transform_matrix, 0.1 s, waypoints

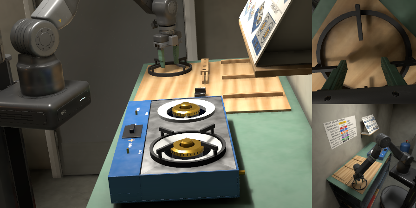R 333 492 860, -1 -1 -100, 50 86 -1, 61. Base. Camera 1037 -1394 1416, -36 87 -34, 93 35 -8
matrix: -0.865 0.502 -0.005 0.333 0.502 0.865 -0.005 0.492 0.002 -0.007 -1.000 0.860; gripper: 0.061
base: 0.000 0.000 0.000

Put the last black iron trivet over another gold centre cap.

matrix: -0.865 0.502 0.004 0.334 0.502 0.865 -0.003 0.492 -0.005 -0.001 -1.000 0.859; gripper: 0.101
